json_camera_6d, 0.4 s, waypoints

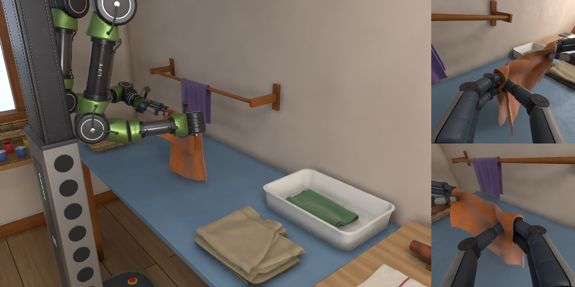R -103 -80 1568, 18 -1 98, 98 4 -18, 0, tips 0 -6 146, 12 6 147, -12 5 147. L -221 -137 1716, 94 35 3, -11 38 -92, 0, tips 0 7 146, 12 -6 147, -12 -6 147. Base. Camera 811, -3 -93 -38
{"right": {"position": [-0.103, -0.080, 1.568], "rotation": [0.042, -0.999, -0.021, 0.983, 0.045, -0.180], "gripper": 0.000, "thumb": [0.000, -0.006, 0.146], "index": [0.012, 0.006, 0.147], "middle": [-0.012, 0.005, 0.147]}, "left": {"position": [-0.221, -0.137, 1.716], "rotation": [0.331, -0.859, -0.391, -0.112, 0.376, -0.920], "gripper": 0.000, "thumb": [0.000, 0.007, 0.146], "index": [0.012, -0.006, 0.147], "middle": [-0.012, -0.006, 0.147]}, "base": [0.000, 0.000, 0.000]}

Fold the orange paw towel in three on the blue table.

{"right": {"position": [-0.103, -0.080, 1.568], "rotation": [0.042, -0.999, -0.020, 0.983, 0.045, -0.180], "gripper": 0.000, "thumb": [0.000, 0.025, 0.126], "index": [0.012, -0.019, 0.134], "middle": [-0.012, -0.019, 0.134]}, "left": {"position": [-0.221, -0.138, 1.716], "rotation": [0.331, -0.859, -0.391, -0.112, 0.376, -0.920], "gripper": 0.000, "thumb": [0.000, -0.024, 0.127], "index": [0.012, 0.018, 0.133], "middle": [-0.012, 0.020, 0.134]}, "base": [0.000, 0.000, 0.000]}
